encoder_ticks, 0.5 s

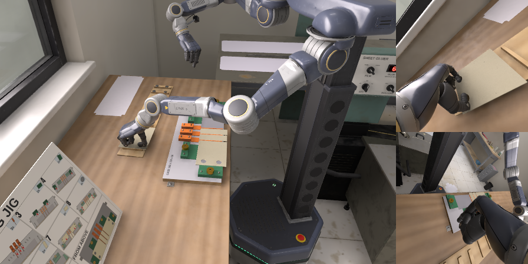R joints 67 94 -101 84 131 -89 -108, 391 -300 997, 0 0 -100, -50 87 0, 0, tips 21 44 81, 18 48 125, 6 44 75, -9 40 67, -23 39 60. L joints 9 61 -74 43 46 -44 22, 678 45 832, 0 0 -100, -95 30 1, 19, tips 17 -23 107, 17 -69 108, 6 -45 64, -10 -41 57, -22 -41 51. Torso joints 619. Base. Camera 589 978 1578, -14 -79 -60, -99 17 1
2808,3117,895,3005,3539,1034,825,0,21,44,81,18,48,125,6,44,75,-9,40,67,-23,39,60,2149,2742,1203,2537,2566,1549,2302,19,17,-23,107,17,-69,108,6,-45,64,-10,-41,57,-22,-41,51,619,0,0,2048

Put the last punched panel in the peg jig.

2809,3117,895,3005,3539,1035,825,0,21,45,80,17,48,125,6,43,75,-9,40,67,-23,39,59,2151,2742,1203,2539,2565,1548,2303,25,16,-19,107,16,-75,107,6,-44,70,-10,-40,61,-21,-40,56,619,0,0,2048
